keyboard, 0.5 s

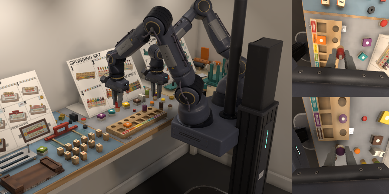R 58 746 1749, 1 100 0, -78 0 63, 24. L -125 722 1590, 0 100 0, -75 0 66, 21. Base. Camera 840, 0 40 92, 100 -1 0

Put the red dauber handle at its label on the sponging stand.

R> a51 r1 s45 e2 x24 L> a14 f40 s45 x21
